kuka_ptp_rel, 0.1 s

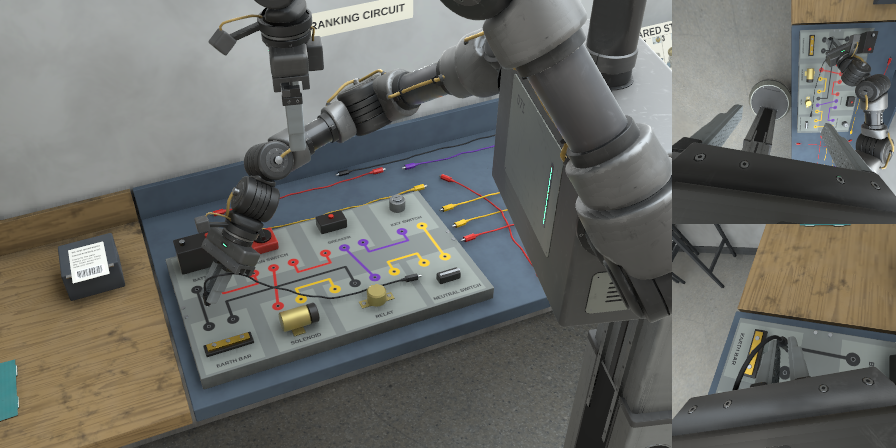R joints 46 40 -59 80 -40 -19 62, 649 -250 114, 52 38 -76, 60 -80 1, 13. L joints 153 -16 -129 81 -30 67 -157, 451 -80 590, 0 0 -100, 0 -100 0, 110. Torso joints 933. Base. Camera 454 837 1135, -4 -78 -63, -99 10 -5

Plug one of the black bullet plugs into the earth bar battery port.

R: PTP_REL {A1 -0.48, A2 -0.83, A3 -0.29, A4 -1.78, A5 1.14, A6 0.67, A7 -1.25}
R: GRIP(0.2)
